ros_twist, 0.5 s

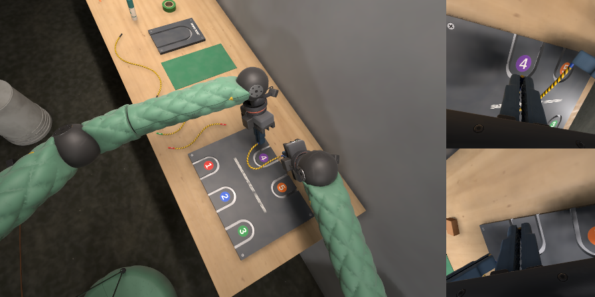R 797 -419 92, 48 15 -86, -66 -59 -47, 5. L 826 -324 85, -27 -39 -88, -59 -66 47, 5. Camera 452 -245 784, 40 4 -92, 29 -95 9

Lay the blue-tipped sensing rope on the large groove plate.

right_twist: {linear: {x: 0.035, y: -0.013, z: -0.017}, angular: {x: -0.28, y: -0.22, z: 0.21}}
right_gripper: {position: 0.000}
left_twist: {linear: {x: 0.070, y: -0.083, z: -0.009}, angular: {x: -0.20, y: -0.30, z: -0.28}}
left_gripper: {position: 0.000}
